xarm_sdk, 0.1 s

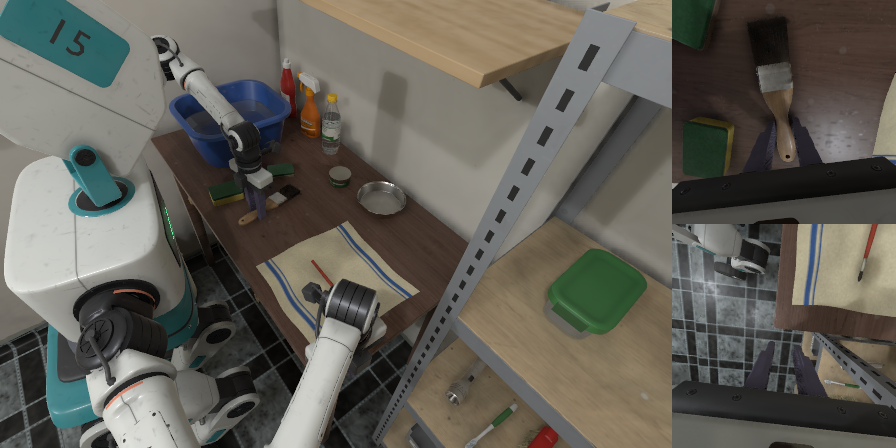R 354 -368 85, 0 0 -100, 99 14 0, 32. L 366 188 15, 1 0 -100, 36 -93 1, 29. Base. Camera 205 -567 769, 34 59 -73, 89 -46 5
right.set_servo_cartesian([353.7, -367.6, 85.3, 179.9, 0.0, 98.1])
right.set_gripper_position(211)
left.set_servo_cartesian([366.3, 188.3, 14.8, 179.7, -0.2, 21.1])
left.set_gripper_position(192)
base.move(0.0, 0.0, 0.0)

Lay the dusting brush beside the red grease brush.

left.set_servo_cartesian([366.4, 188.4, 15.0, 179.6, -0.3, 21.1])
left.set_gripper_position(0)
